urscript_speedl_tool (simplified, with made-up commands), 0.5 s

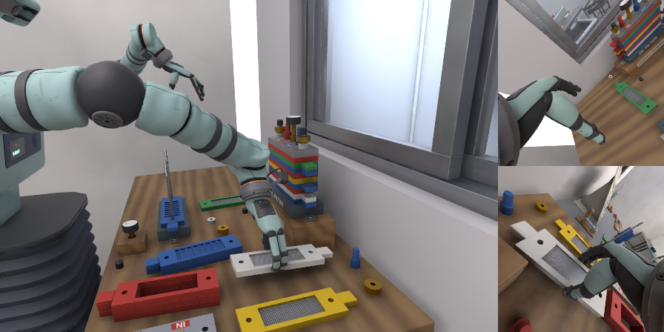R 30 336 509, 0 100 0, 26 0 -97, 52, tips 13 7 105, 20 71 105, 5 72 105. L -199 54 948, 0 100 0, -97 0 -25, 81, tips 13 10 103, 18 -89 104, 3 -90 105. Base. Camera 1180, -1 28 96, 100 5 0

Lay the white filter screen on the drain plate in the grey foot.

right: speedl(in_tool([-0.059, -0.102, -0.193, 0.00, 0.01, 0.50]), a=5)
right: rq_move(137)
right: set_thumb([0.000, 0.000, 0.000])
right: set_index([0.000, 0.000, 0.000])
right: set_middle([0.000, 0.000, 0.000])
left: speedl(in_tool([0.000, 0.000, 0.000, 0.00, 0.00, 0.00]), a=5)
left: rq_move(0)
left: set_thumb([0.000, 0.000, 0.000])
left: set_index([0.000, 0.000, 0.000])
left: set_middle([0.000, 0.000, 0.000])
set_base([0.000, 0.000, 0.000])
